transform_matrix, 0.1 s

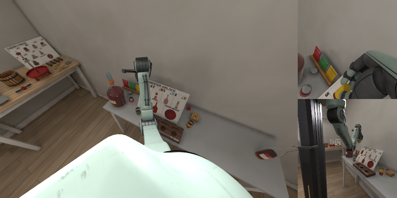R 372 534 351, -8 6 -99, 66 75 -1, 13, tips 20 41 148, 30 73 150, 8 73 149, -13 52 68. Camera 77 59 861, 39 48 -79, 78 -63 0
matrix: -0.744 0.663 -0.081 0.372 0.660 0.749 0.065 0.534 0.104 -0.005 -0.995 0.351; gripper: 0.013; thumb: 0.020 0.041 0.148; index: 0.030 0.073 0.150; middle: 0.008 0.073 0.149; ring: -0.013 0.052 0.068

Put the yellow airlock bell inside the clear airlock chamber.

matrix: -0.745 0.662 -0.079 0.346 0.658 0.750 0.071 0.575 0.107 0.001 -0.994 0.374; gripper: 0.000; thumb: 0.022 0.061 0.142; index: 0.029 0.062 0.146; middle: 0.007 0.063 0.146
